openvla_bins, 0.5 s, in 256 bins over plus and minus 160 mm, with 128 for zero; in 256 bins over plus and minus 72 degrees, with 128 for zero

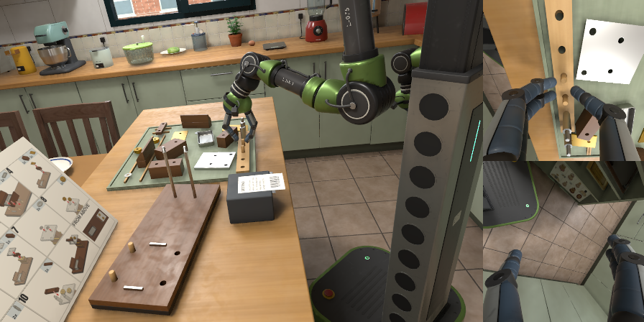R 550 -133 1238, -15 66 74, -59 -66 47, 126, tips 0 -75 146, 12 74 147, -12 74 147. L 1 -79 1105, 12 87 47, -98 1 22, 20, tips 0 19 145, 12 -19 147, -12 -18 147. Base. Camera 1386, -11 -87 -47

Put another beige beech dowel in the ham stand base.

128 128 128 128 128 128 255 128 128 128 128 128 128 128 128 128 129 144 137 127 128 129 41 128 128 128 128 128 128 128 128 128 128 128 128
